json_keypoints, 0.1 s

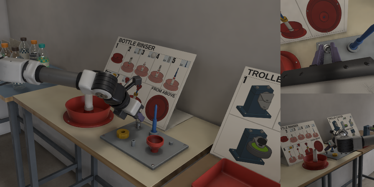R 768 226 854, 66 28 -70, 39 -92 0, 19. Base. Camera 372 -564 1287, 42 83 -36, 90 -43 5
{"arm": {"points": [688.7, 191.8, 937.7, 760.2, 243.7, 854.1, 775.6, 207.5, 854.1]}, "base": [0.0, 0.0, 0.000]}

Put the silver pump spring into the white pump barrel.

{"arm": {"points": [688.6, 191.8, 951.7, 762.1, 239.1, 868.1, 773.7, 212.1, 868.1]}}
